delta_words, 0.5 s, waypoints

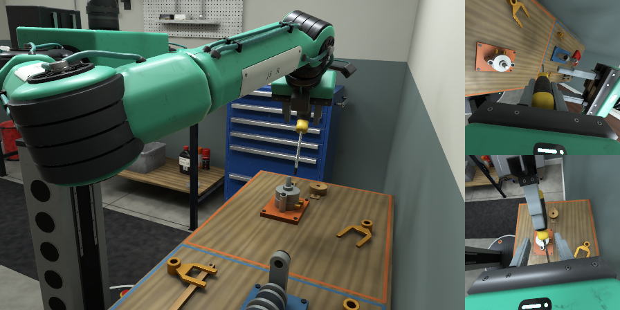R 151 152 717, 18 74 65, 96 1 -27, 48. L 163 155 766, -19 73 -66, -18 -69 -70, 29. Base. Camera 398, 1 32 95, 100 -4 0

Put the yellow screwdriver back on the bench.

R right 6 down 26 away 23 tipaway 0 close 40 L near 2 tipnear 1 cw 2 tipright 1 close 29 B500500500
